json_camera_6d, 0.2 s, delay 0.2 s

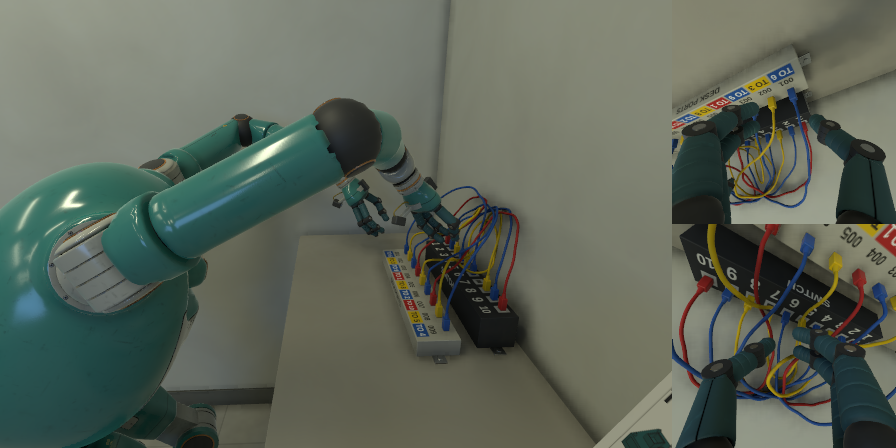R 248 24 825, 62 69 37, -45 -8 89, 19, tips 0 -18 146, 12 17 147, -12 18 146. L 126 -2 1042, 63 75 18, 39 -52 76, 55, tips 0 37 146, 12 -35 147, -12 -35 147. Base. Camera 479, -1 -94 -33
{"right": {"position": [0.248, 0.024, 0.825], "rotation": [-0.646, 0.717, -0.263, -0.450, -0.079, 0.889], "gripper": 0.019, "thumb": [0.000, -0.018, 0.146], "index": [0.012, 0.017, 0.147], "middle": [-0.012, 0.018, 0.146]}, "left": {"position": [0.126, -0.002, 1.042], "rotation": [-0.669, 0.411, 0.619, 0.389, -0.515, 0.764], "gripper": 0.055, "thumb": [0.000, 0.037, 0.146], "index": [0.012, -0.035, 0.147], "middle": [-0.012, -0.035, 0.147]}, "base": [0.000, 0.000, 0.000]}

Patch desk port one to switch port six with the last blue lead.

{"right": {"position": [0.190, -0.016, 0.787], "rotation": [-0.648, 0.716, -0.258, -0.442, -0.079, 0.893], "gripper": 0.073, "thumb": [0.000, -0.046, 0.146], "index": [0.012, 0.045, 0.147], "middle": [-0.012, 0.045, 0.147]}, "left": {"position": [0.077, -0.016, 1.003], "rotation": [-0.677, 0.419, 0.605, 0.385, -0.498, 0.777], "gripper": 0.075, "thumb": [0.000, 0.046, 0.146], "index": [0.012, -0.046, 0.147], "middle": [-0.012, -0.045, 0.147]}, "base": [0.000, 0.000, 0.000]}
